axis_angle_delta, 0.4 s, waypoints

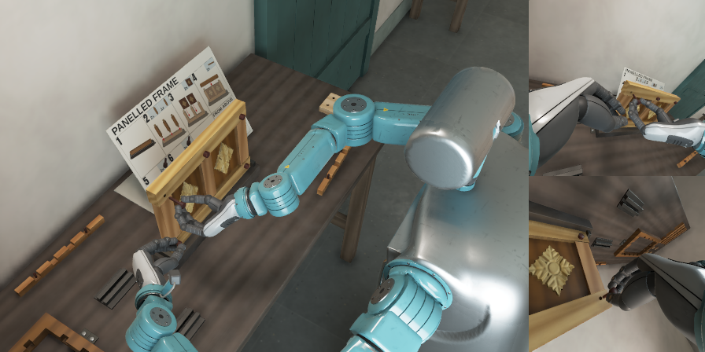R 588 192 244, 100 0 -4, -3 80 -60, 6, tips 15 36 124, 24 57 125, 6 58 124. L 532 292 253, -2 -93 -37, -100 0 4, 4, tips 16 -37 125, 21 -56 125, 4 -56 125. Base. Camera 25 758 1239, 35 -55 -76, -85 -53 0

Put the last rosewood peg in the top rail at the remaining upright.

right position: 0.8 -0.1 0.1; rotation: -0.03 0.47 0.88 2.1; gripper: 0.0; thumb: 0.1 1.3 -0.4; index: -0.1 -0.7 -0.3; middle: 0.0 -0.7 -0.3
left gripper: 0.4; index: 0.0 0.0 0.1; middle: 0.0 0.0 0.0
base: 0.0 0.0 0.0
